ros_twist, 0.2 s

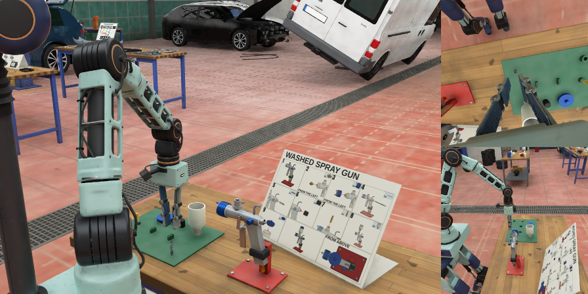R 415 191 116, -1 -2 -100, -10 99 -2, 24. Base. Camera -471 -679 743, 75 58 -31, 61 -79 0

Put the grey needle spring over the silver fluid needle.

twist: {linear: {x: 0.002, y: 0.010, z: -0.076}, angular: {x: -0.02, y: -0.01, z: -0.33}}
gripper: {position: 0.024}
cmd_vel: {linear: {x: 0.000, y: 0.000}, angular: {z: 0.00}}
